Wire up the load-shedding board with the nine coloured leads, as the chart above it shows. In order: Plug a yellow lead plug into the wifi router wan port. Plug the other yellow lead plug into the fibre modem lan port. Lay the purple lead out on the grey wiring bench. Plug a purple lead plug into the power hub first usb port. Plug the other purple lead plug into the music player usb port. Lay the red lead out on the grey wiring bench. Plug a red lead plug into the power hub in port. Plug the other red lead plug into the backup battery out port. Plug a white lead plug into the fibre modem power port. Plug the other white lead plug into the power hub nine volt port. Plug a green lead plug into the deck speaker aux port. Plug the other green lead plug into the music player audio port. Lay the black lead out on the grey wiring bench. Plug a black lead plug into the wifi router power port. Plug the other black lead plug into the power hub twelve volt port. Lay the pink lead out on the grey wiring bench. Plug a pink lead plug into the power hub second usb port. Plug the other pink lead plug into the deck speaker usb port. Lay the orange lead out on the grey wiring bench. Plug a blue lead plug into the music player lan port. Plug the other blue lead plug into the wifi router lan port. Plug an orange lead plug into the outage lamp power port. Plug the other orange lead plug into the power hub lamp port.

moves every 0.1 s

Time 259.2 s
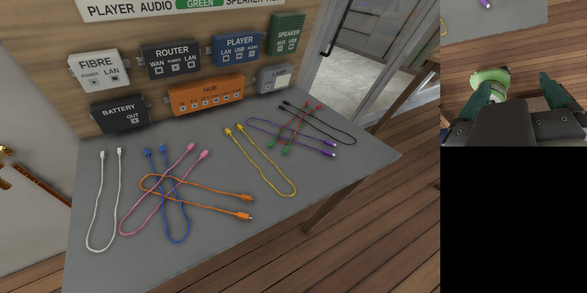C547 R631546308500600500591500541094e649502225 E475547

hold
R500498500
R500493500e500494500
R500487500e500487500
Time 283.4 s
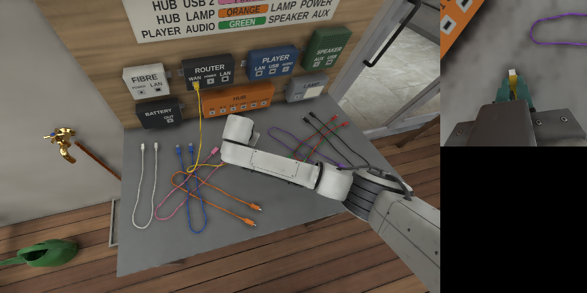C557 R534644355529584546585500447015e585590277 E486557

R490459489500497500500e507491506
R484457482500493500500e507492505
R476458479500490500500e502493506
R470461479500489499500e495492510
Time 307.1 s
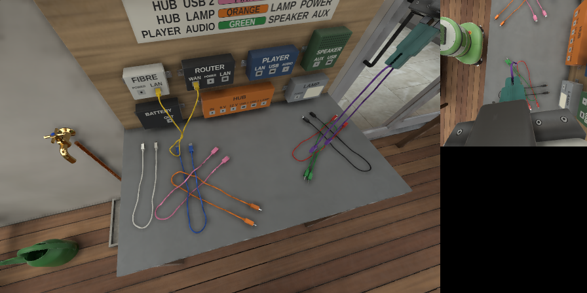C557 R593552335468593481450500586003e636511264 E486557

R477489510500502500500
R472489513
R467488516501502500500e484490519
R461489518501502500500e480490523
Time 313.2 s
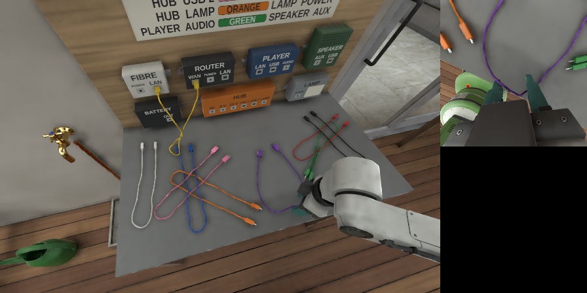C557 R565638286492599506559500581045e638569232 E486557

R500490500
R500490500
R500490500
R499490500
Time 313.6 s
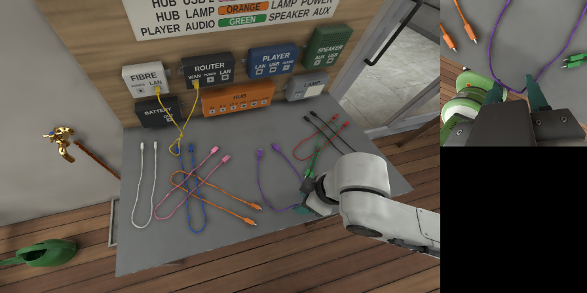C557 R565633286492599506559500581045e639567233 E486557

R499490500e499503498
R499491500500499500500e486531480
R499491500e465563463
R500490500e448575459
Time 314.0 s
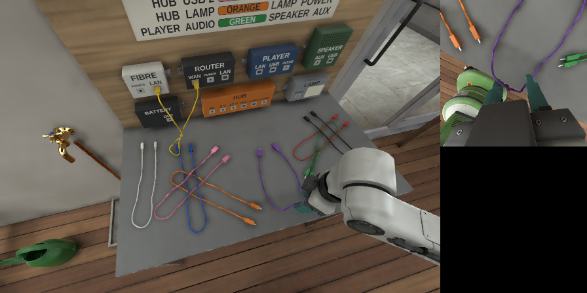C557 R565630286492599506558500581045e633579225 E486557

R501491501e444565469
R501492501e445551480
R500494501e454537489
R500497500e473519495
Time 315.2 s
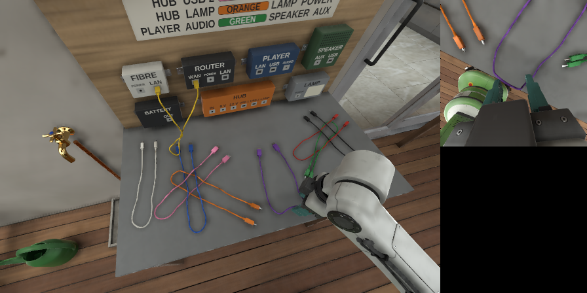C557 R563630284492599506559500581045e615598214 E486557

R548530500e528473472
R505515493e504495487
R453502485e483516509
R485499497e495505504
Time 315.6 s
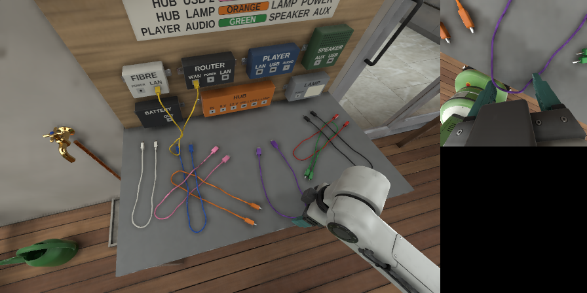C557 R563640280491599506559500581070e619595209 E486557

R548499514e516484490
R541481519e516485503
R495462515e512490532
R479469509e509493533
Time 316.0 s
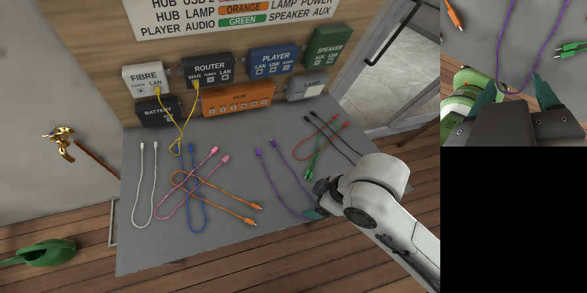C557 R574635286491599506559500581070e624591213 E486557

hold
hold
R499500500
hold
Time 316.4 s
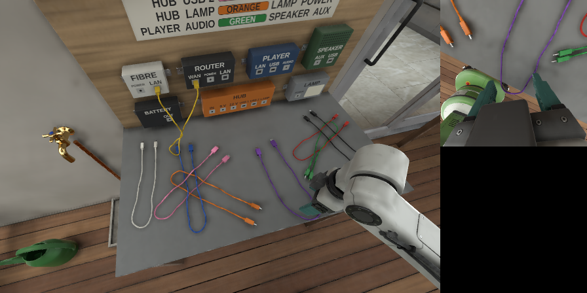C557 R570629287492599506559500581070e625589217 E486557

R496498507500500500463e504495512
R490496519e506490531
R483494531e501494543
R479492539501503502500e499491550
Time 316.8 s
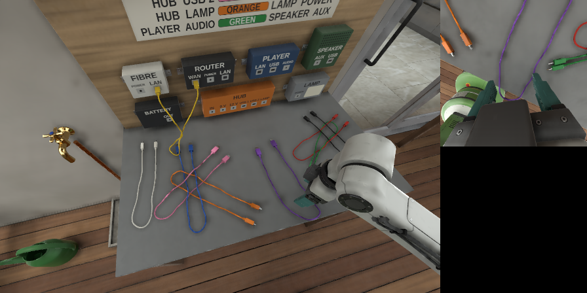C557 R566628294492599506559500581070e626587228 E486557

R478492539503507504500e495495541
R481494535506511506500
R482495530507514507500
R485496527508516507500
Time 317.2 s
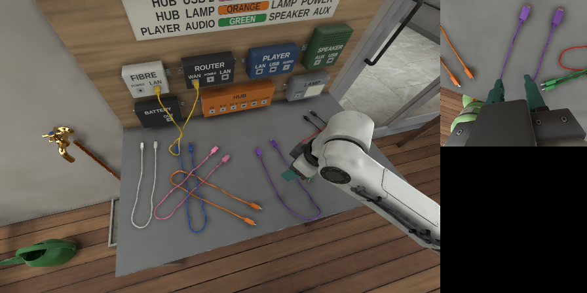C557 R558625309486598513570500571035e622588240 E486557

R487497526508516507500
R487497524508516506500
R487498523508516505500
R487499523509515505500
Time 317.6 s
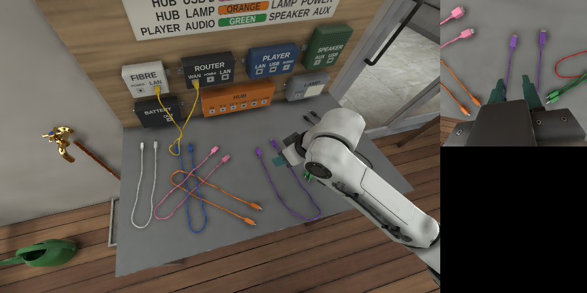C557 R552624320482594528585500553033e614595241 E486557

R487500524509515505500
R486500525509515504500
R485502526510516504500e469519500
R485506527510516503500
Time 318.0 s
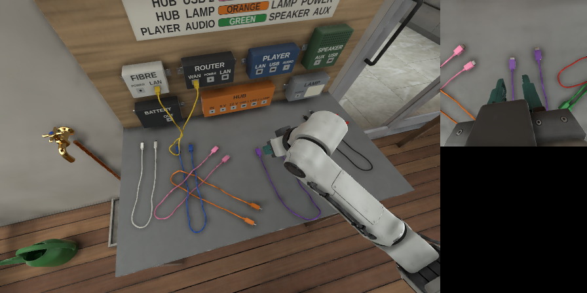C557 R547624329484590541593500536033e604601242 E486557

R486512524508513502500
R490516519506508501500
R494514511504504500500
R498507504502502500500
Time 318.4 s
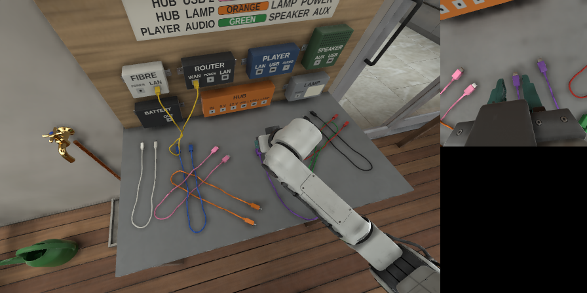C557 R542630338489584553598500520033e596606242 E486557

hold
hold
R500510500500500500497
R501521500500501500497
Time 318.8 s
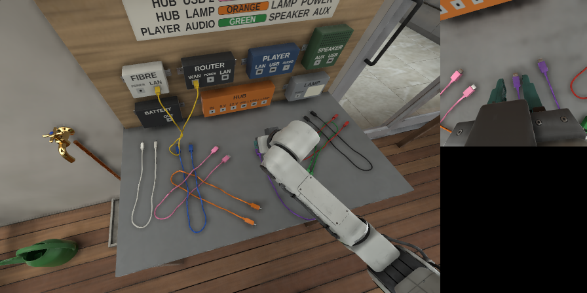C557 R542631339490584553598500519033e595607241 E486557

R501527500
R501527500
R500524500
R501518500
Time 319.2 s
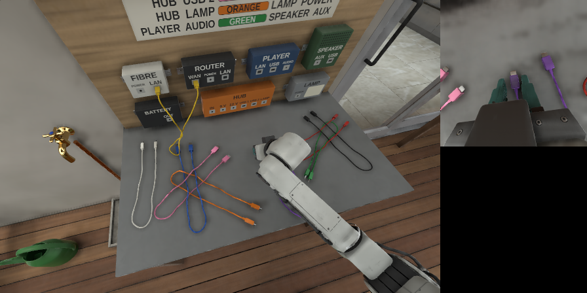C557 R542643339490584553598500518030e593609237 E486557

R500510500
hold
hold
R500499499500500500470
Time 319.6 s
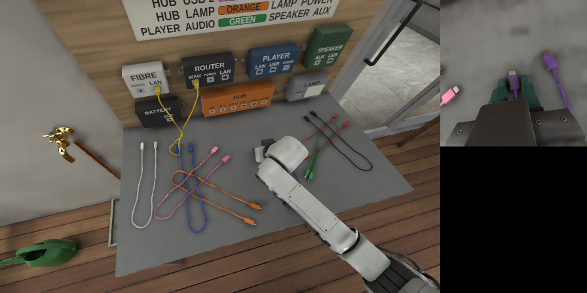C557 R542646339490584553598500518030e592609237 E486557

hold
hold
hold
hold
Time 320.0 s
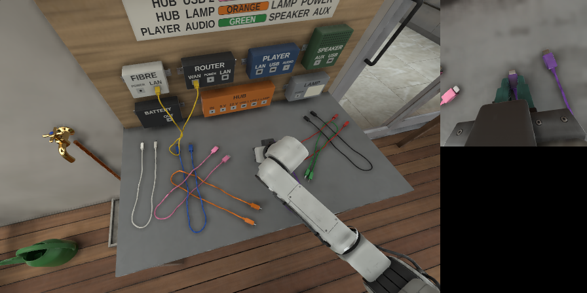C557 R542646339490584553598500518017e592609236 E486557

hold
hold
hold
R500485501e505497506
R500469501e507494511
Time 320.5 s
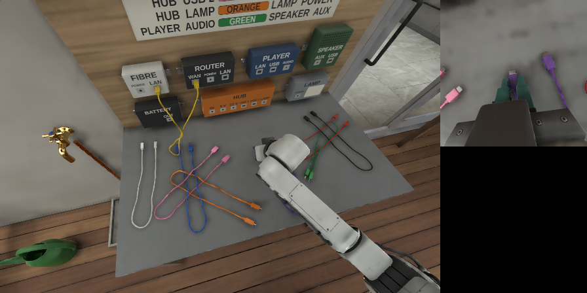C557 R542642339490584553598500518016e593608237 E486557

R499457503500499500500e507492517
R498453507500498500500e507489523
R496459519500498500500e507485534
R493470531500498500500e505480542
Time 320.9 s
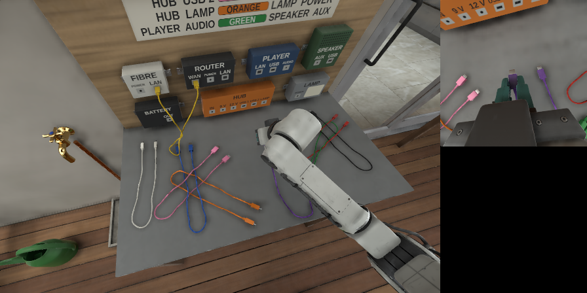C557 R541624344489584553598500520016e596604247 E486557

R489483542501497500500e501478545
R487492548501497500500e496477544
R487499551501498501500e492476543
R487503551e489477539
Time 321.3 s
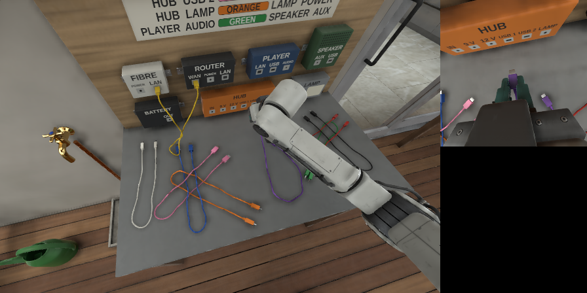C557 R536622364487584553597500524016e595594266 E486557

R489510546
R491518539
R495522527
R498522515
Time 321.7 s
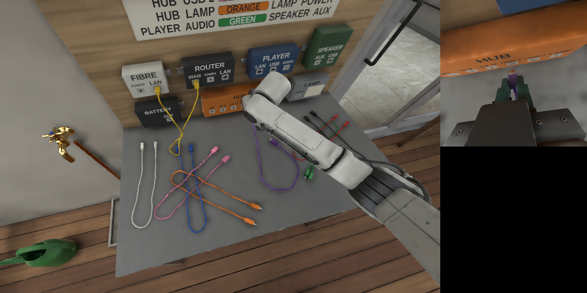C557 R532629379487584553597501524016e588588278 E486557

R500515506
hold
hold
hold
hold
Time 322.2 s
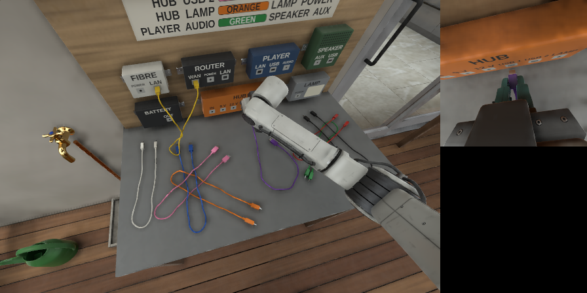C557 R532631380487583553597500524016e587589278 E486557

R500500503
R499499506
R499499507
R499499506
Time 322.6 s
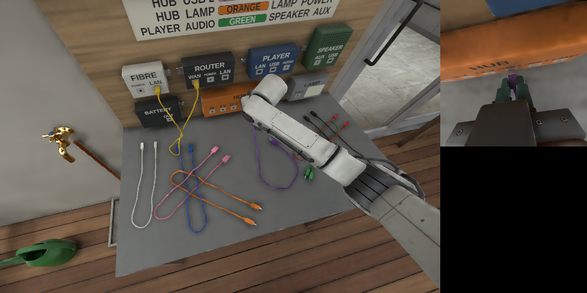C557 R532631382487584553597500524016e586587279 E486557

R498500506
R498499506
R498499507
R498499509
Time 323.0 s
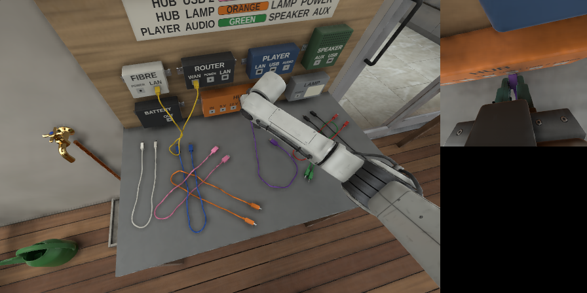C557 R531631383487584552597500524016e585586281 E486557

R498499510
R498499510e498493507
hold
hold
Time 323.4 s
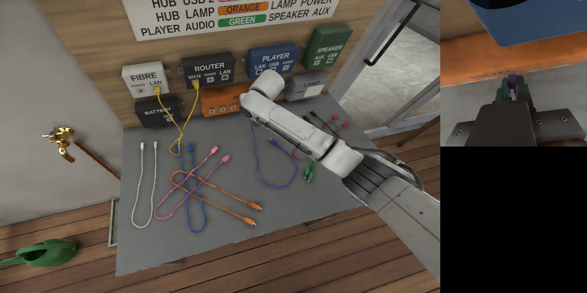C557 R531632385487585551597500524016e584584283 E486557

hold
R499499504
R500499500
R500499499
R500499499
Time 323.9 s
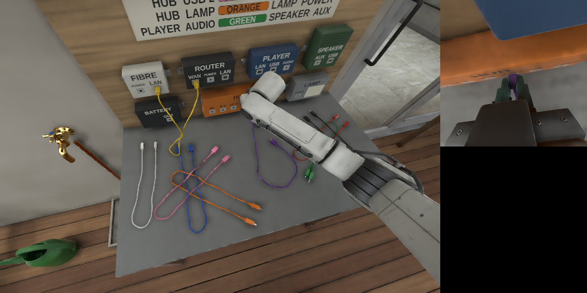C557 R531631384487584553597500524016e585585281 E486557

hold
hold
R500499499500499500515
hold
hold
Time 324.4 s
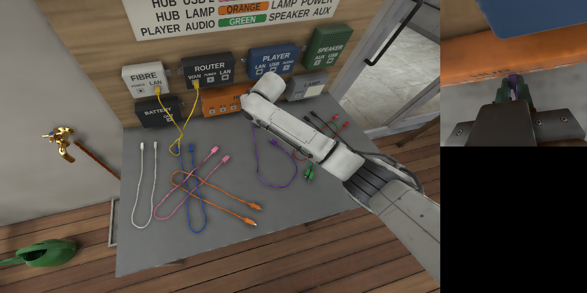C557 R531632384486584553597500524017e585585281 E486557

hold
hold
hold
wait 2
R503489491
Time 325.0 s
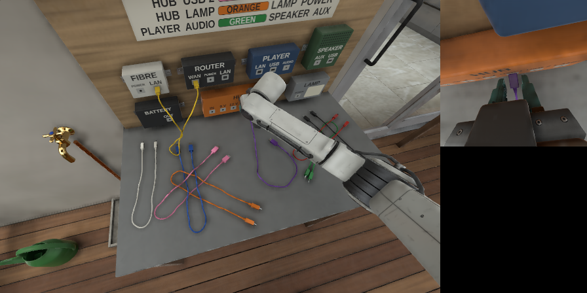C557 R531631384486584553597500524031e585585281 E486557

R505477481500500500503
R508471470500499500500
R510473462500497500500e523509478
R512478456500492500500e528510472
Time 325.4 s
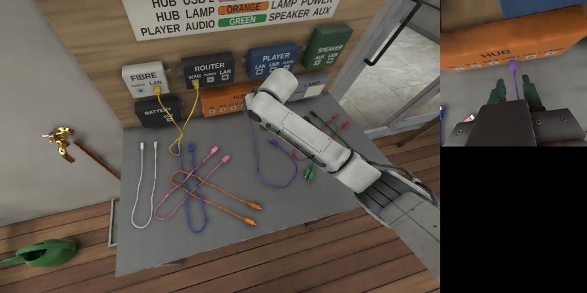C557 R533622375486583553597500526034e593589274 E486557

R515484454500486499500e530509468
R522491458499483499500e531507466
R530496465499482500500e533502466
R538502475499482500500
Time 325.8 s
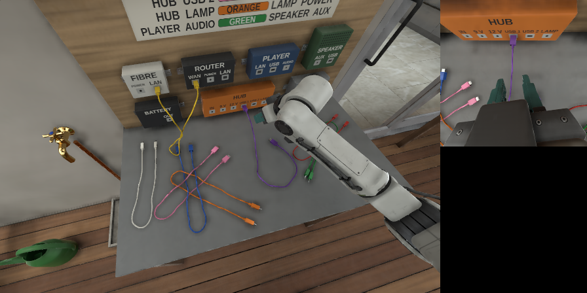C557 R543616355475583549589499547034e605592260 E486557

R542509484499482500500
R537520491499483500500
R528529495499486500500
R516530497499491500500
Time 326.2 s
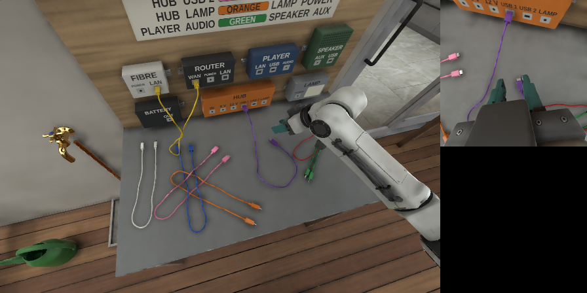C557 R556622351465584542576500564034e615590250 E486557

R508525498500495500500
R502514499
R501505500
hold
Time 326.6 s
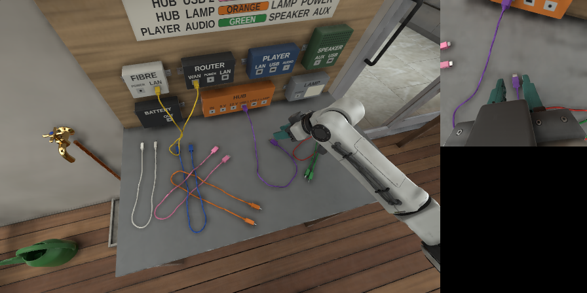C557 R560631350462584540572500569034e615591248 E486557

hold
hold
R500509500500500500497
R500520499
R500527499499501500500e495506496
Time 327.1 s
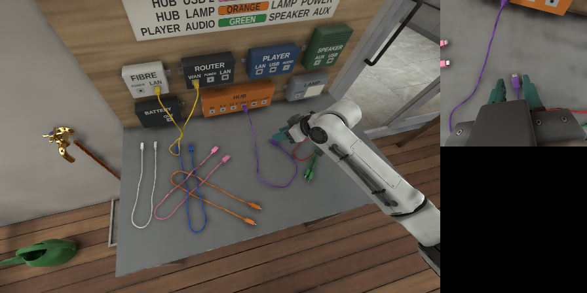C557 R560635350462584539572500569034e613593248 E486557

R501527499
R501523500
R500518500
R500510500
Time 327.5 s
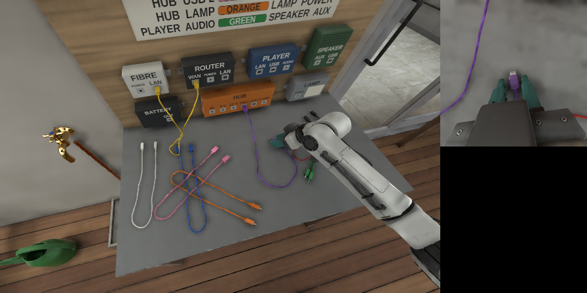C557 R560645350462584539573500569031e611595247 E486557

hold
hold
R500499499500500500469
hold
R500500500
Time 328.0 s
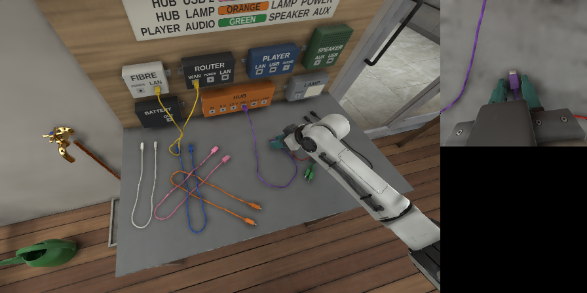C557 R560646350463584539573500569031e611595246 E486557

hold
hold
hold
hold
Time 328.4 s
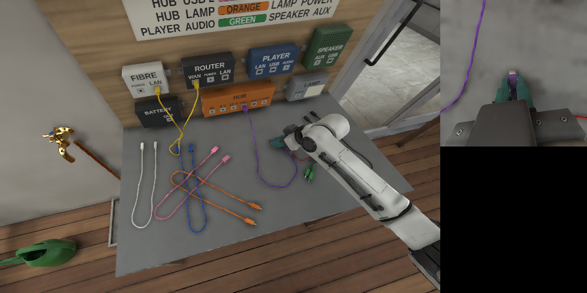C557 R560646350463584539573500569016e611595247 E486557

hold
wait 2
R500485500
R500469500500501500500
R501455501500504500500
